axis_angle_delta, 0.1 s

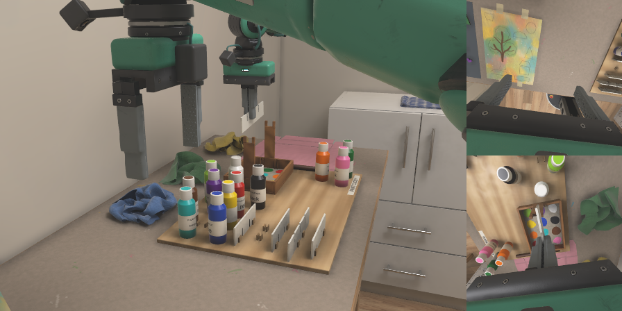R 621 -174 1014, 0 -6 -100, 100 1 0, 2. L 510 408 1099, 0 0 -100, 0 -100 0, 110. Base. Camera 264 827 1242, 35 -89 -30, -93 -37 -1

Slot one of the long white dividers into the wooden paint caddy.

right position: 1.2 -2.8 -0.5; rotation: -0.89 -0.46 0.02 0.3; gripper: 0.0
left position: 0.0 0.0 0.0; rotation: 0.83 -0.55 0.15 0.1
base: 0.0 0.0 0.0
